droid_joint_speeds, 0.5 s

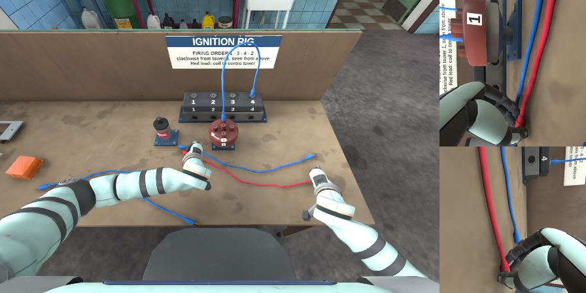R joints -14 42 -23 129 -5 -77 47, 348 -351 13, 25 -60 -76, 96 22 15, 10, tips 12 28 105, 18 52 107, 3 49 105. L joints 40 30 -71 107 20 -113 83, 453 118 13, 35 55 -76, -91 38 -15, 12, tips 11 -26 104, 18 -54 106, 4 -48 105. Torso joints 271. Base. Head 0 52. Camera 114 0 585, 54 0 -84, 0 -100 0

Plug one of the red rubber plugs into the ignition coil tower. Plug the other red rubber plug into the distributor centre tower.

[0.00, 0.00, 0.00, 0.00, 0.00, 0.00, 0.00, 1.00, 0.003, 0.027, -0.012, -0.002, -0.016, -0.008, 0.002, -0.006, -0.004, -0.01, -0.01, 0.02, 0.00, 0.01, -0.02, 0.00, 1.00, 0.000, -0.002, 0.000, 0.000, 0.012, 0.000, -0.001, -0.006, 0.000, 0.000, 0.000, 0.000, 0.000, 0.00, 0.00]
